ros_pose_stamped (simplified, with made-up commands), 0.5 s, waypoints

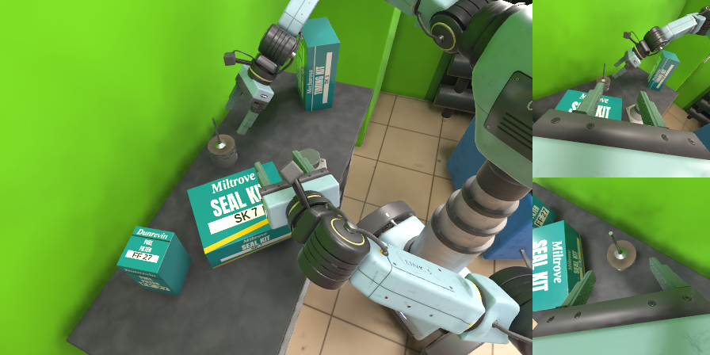R 458 -467 135, 60 -7 -80, -13 -99 -1, 95. L 493 -176 265, -17 -95 -26, -99 17 0, 60. Camera 658 139 700, -24 -55 -80, -87 48 -7
right_pose: {position: {x: 0.4576, y: -0.4668, z: 0.1350}, orientation: {x: 0.946, y: -0.064, z: 0.318, w: 0.017}}
right_gripper: {position: 0.0952}
left_pose: {position: {x: 0.4931, y: -0.1758, z: 0.2652}, orientation: {x: 0.511, y: -0.608, z: 0.391, w: 0.464}}
left_gripper: {position: 0.0601}

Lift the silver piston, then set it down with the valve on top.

right_pose: {position: {x: 0.4502, y: -0.4666, z: 0.1527}, orientation: {x: 0.946, y: -0.064, z: 0.316, w: 0.019}}
left_pose: {position: {x: 0.4932, y: -0.1757, z: 0.2651}, orientation: {x: 0.512, y: -0.608, z: 0.391, w: 0.464}}
